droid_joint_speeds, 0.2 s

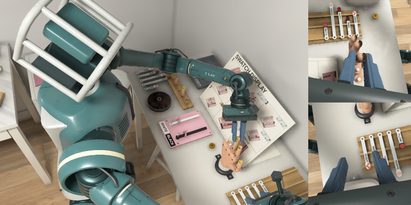R joints 86 46 -102 65 -52 74 -92, 535 -251 973, -12 52 -84, 98 22 0, 44. L joints 65 12 -57 72 -98 82 -47, 530 -46 1021, -5 -56 -82, -99 11 -1, 15. Torso joints 468. Base. Camera 147 -567 1930, 9 62 -78, 99 -14 0

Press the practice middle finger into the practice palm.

[0.00, 0.00, 0.00, 0.00, 0.00, 0.00, 0.00, 0.60, -0.04, 0.00, -0.02, -0.02, -0.02, -0.04, -0.03, 1.00, 0.000, 0.000, 0.000, 0.00]
